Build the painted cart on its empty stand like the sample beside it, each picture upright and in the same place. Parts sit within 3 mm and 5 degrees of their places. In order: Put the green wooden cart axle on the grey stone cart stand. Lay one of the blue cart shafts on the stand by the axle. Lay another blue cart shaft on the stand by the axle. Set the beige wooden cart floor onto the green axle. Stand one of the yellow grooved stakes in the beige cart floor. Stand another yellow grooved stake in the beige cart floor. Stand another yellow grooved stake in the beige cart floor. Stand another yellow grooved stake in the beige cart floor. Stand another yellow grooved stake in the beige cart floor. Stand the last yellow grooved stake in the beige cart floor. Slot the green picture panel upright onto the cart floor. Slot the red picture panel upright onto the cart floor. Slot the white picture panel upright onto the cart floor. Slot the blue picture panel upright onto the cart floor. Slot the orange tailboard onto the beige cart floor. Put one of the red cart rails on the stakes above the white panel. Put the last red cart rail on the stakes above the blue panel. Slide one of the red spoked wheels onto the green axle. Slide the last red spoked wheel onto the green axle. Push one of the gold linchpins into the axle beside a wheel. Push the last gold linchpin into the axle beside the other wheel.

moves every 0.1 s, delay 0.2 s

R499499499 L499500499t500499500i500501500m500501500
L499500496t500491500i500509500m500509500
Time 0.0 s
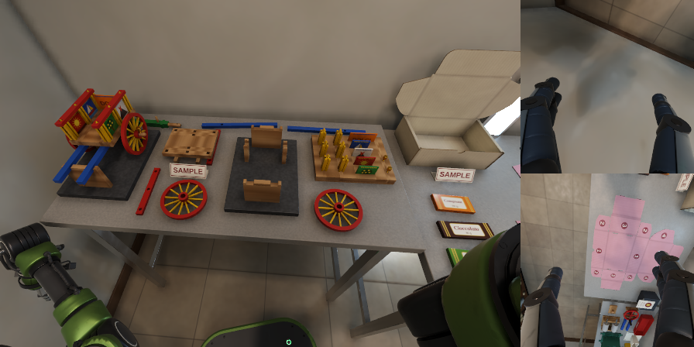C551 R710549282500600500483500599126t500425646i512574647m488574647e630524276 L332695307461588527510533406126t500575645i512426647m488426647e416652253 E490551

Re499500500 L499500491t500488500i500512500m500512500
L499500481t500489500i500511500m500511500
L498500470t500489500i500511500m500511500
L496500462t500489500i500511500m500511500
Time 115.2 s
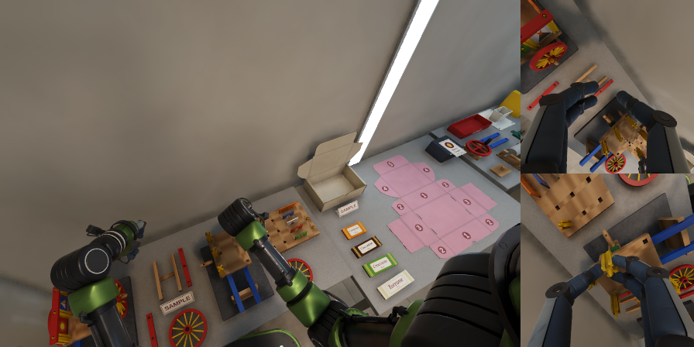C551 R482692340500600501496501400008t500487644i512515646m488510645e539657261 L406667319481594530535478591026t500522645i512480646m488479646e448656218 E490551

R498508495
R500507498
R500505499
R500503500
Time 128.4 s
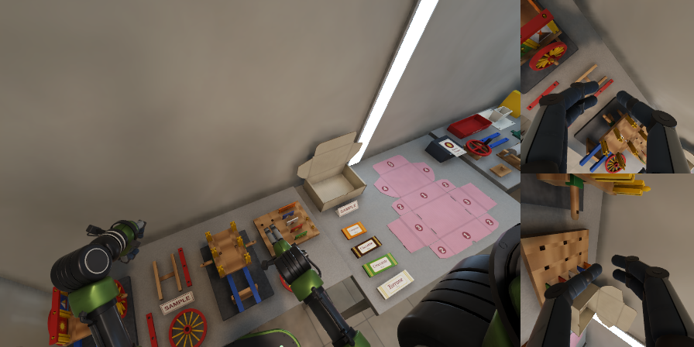C551 R508699341472546585464414535014t500484646i512515647m488515647e564653227 L406667319481594530535478591026t500522645i512480646m488479646e448656219 E490551

R515509509498540525500
R515509509498540525500
R515509508498541525500
R515508508498541524500
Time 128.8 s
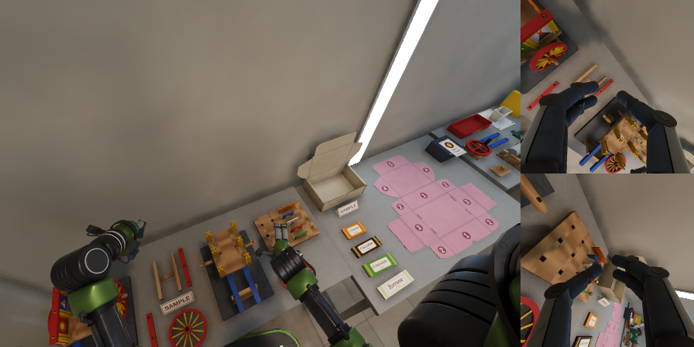C551 R515702344503544590511411543014t500484646i512515647m488515647e563654230 L406667319481594530535478591026t500522645i512480646m488479646e448656219 E490551

R515508507498541524500
R515507507498540525500
R515507506498540525500
R515506507498540525500
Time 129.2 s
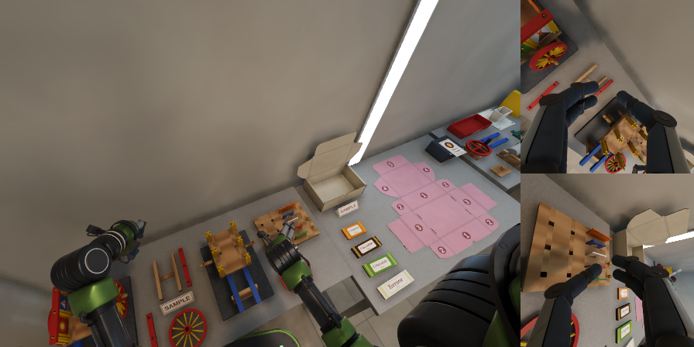C551 R521706347532551580555422528014t500484646i512515647m488515647e559656235 L406667319481594530535478591026t500522645i512480646m488479646e448656219 E490551

R515507507498541524500
R515506507498541524500
R515506506498540524500
R516506505498540525500
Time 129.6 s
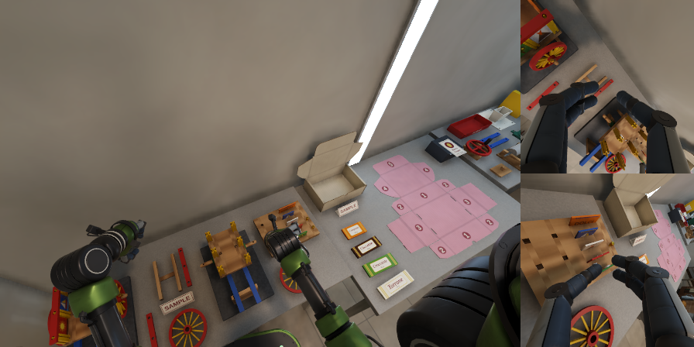C551 R526709349549566557582444495014t500484646i512515647m488515647e555657240 L406667319481594530535478591026t500522645i512480646m488479646e448656219 E490551

R516506505499540525500
R516506505499540524500
R516506505498540524500
R516505504498539524500
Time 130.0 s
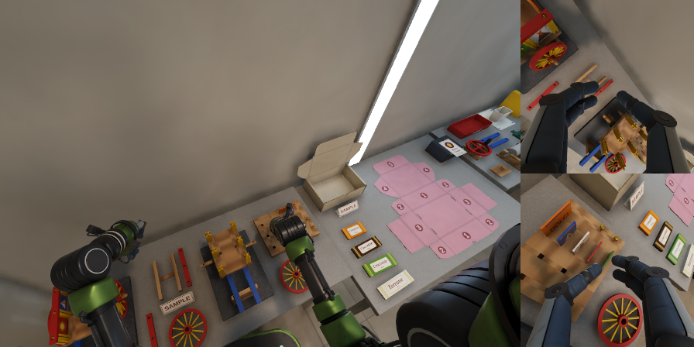C551 R532712351548582531583469453014t500484646i512515647m488515647e551657245 L406667319481594530535478591026t500522645i512480646m488479646e448656218 E490551

R515505504499537523500
R513504503499529517500
R509503501499521512500
R505501500500511506500
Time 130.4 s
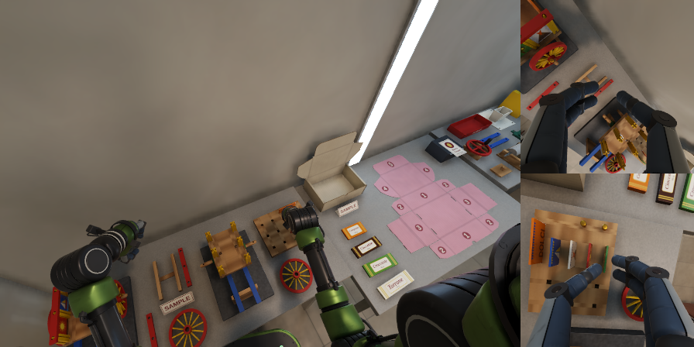C551 R537714352531595509558489419014t500484646i512515647m488515647e549658249 L406667319481594530535478591026t500522645i512480646m488479646e448656218 E490551

R502500499
hold
R500500499500500500500
hold
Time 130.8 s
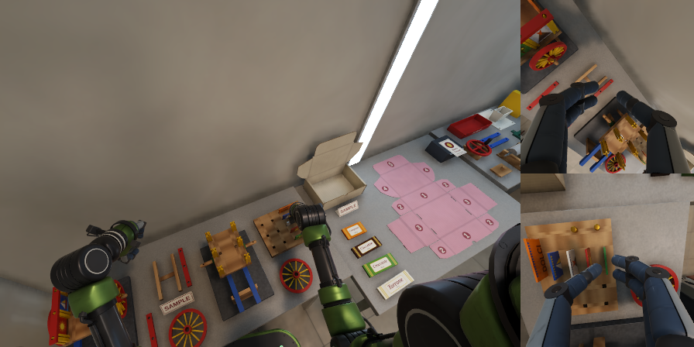C551 R539715353522598504542494410014t500484646i512515647m488515647e549658249 L406667319481594530535478591026t500522645i512480646m488479646e448656218 E490551

hold
R500503499
R500509499
R500518499
R500526500
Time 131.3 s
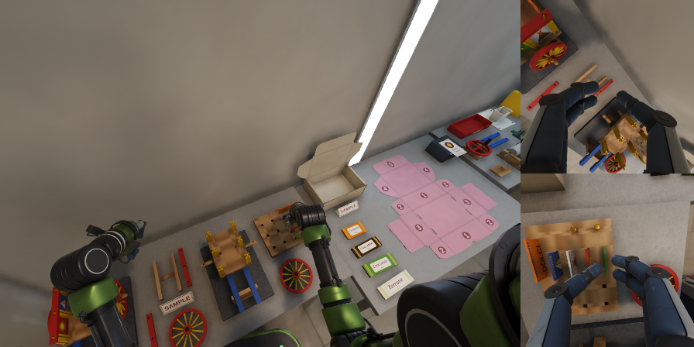C551 R539716353522598503542494410014t500484646i512515647m488515647e549658250 L406667319481594530535478591026t500522645i512480646m488479646e448656218 E490551

R500529500
R500526500
R500518499500500501500
R500511499t500505500i500495500m500496500
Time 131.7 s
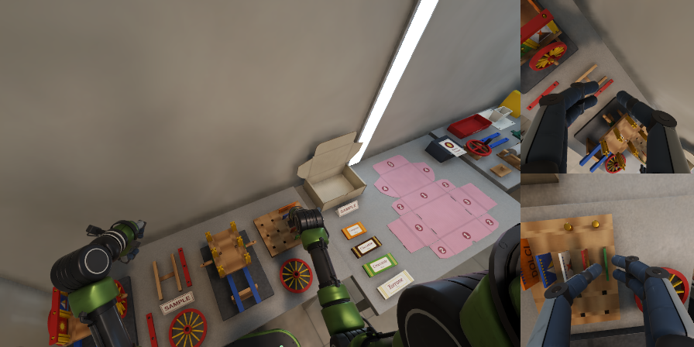C551 R539725353522598503542493410014t500484646i512515647m488515647e549658251 L406667319481594530535478591026t500522645i512480646m488479646e448656218 E490551

Rt500506500m500495500
Rt500506500i500494500m500495500
Rt500506500i500494500m500495500
Rt500506500i500494500m500495500
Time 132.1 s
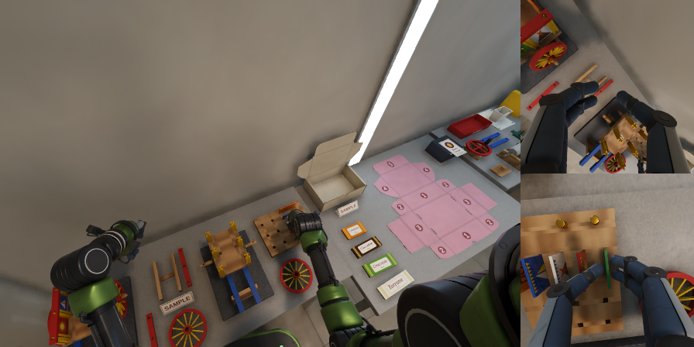C551 R539729353521598503542494410007t500487646i512512647m488512647e549658251 L406667319481594530535478591026t500522645i512480646m488479646e448656218 E490551

R500497499t500501500i500499500m500497500
R501494499t500506497i500495498m500496498
R501486499t500511494i500492496m500492496
R500477499t500515492i500489494m500490495
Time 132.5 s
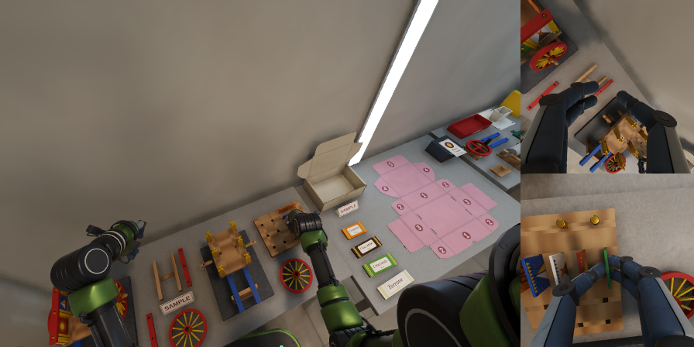C551 R539729353521598503542494410001t500491647i512509648m488509648e549658251 L406667319481594530535478591026t500522645i512480646m488479646e448656218 E490551

R497467497500497500500t500513493
R491460495500493500500
R478458489500483499500t500512494
R464459482500472500500
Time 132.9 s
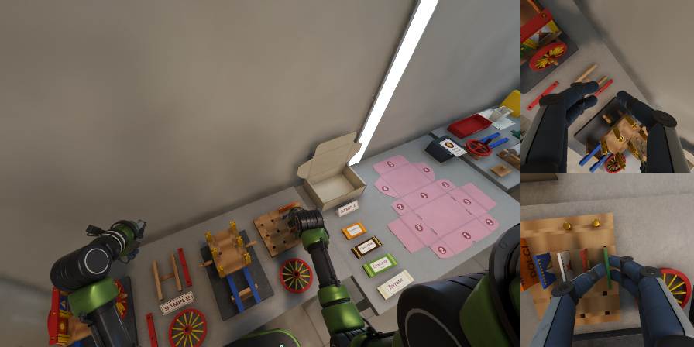C551 R539722353521598503543494410000t500492645i512508647m488508647e549658250 L406667319481594530535478591026t500522645i512480646m488479646e448656218 E490551

R452460476499462500500
R445461473499456500500
R442462472500453500500
R441462471500452500500
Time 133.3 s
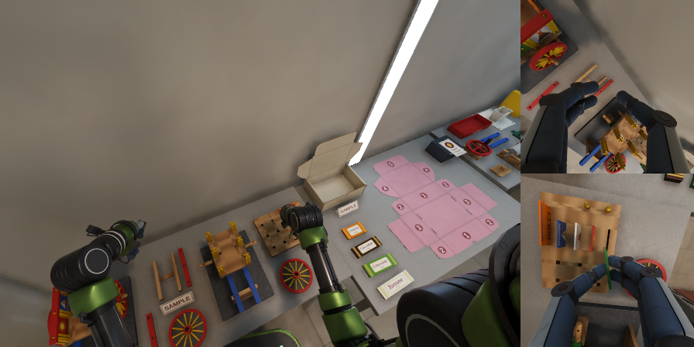C551 R528707348520598509567494426000t500492645i512508646m488508647e550657246 L406667319481594530535478591026t500522645i512480646m488479646e448656218 E490551

R441462472500452501500
R442463472499453501500
R445465474499456500500
R450468476499459500500
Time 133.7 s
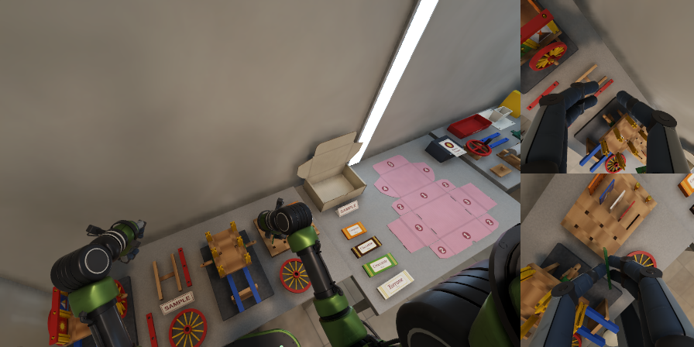C551 R507694338512597519596493475000t500492645i512508646m488508647e551657246 L406667319481594530535478591026t500522645i512480646m488479646e448656219 E490551

R458474480499465500500
R466482483499472501500
R478493489499482501500
R488502493499490500500
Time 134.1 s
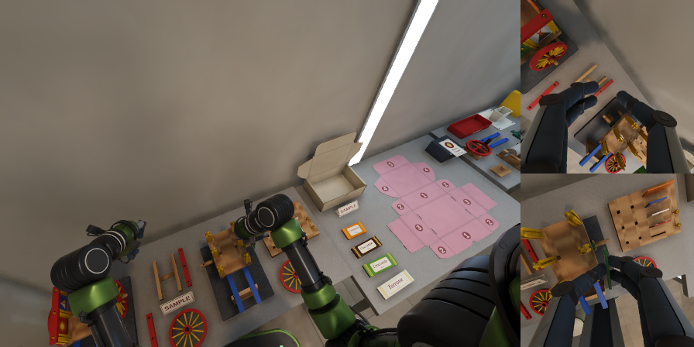C551 R489683330502597523597492525000t500492645i512508646m488508647e548658253 L406667319481594530535478591026t500522645i512480646m488479646e448656218 E490551

R495506497
R499507498
R500506499
R501504499500500501500
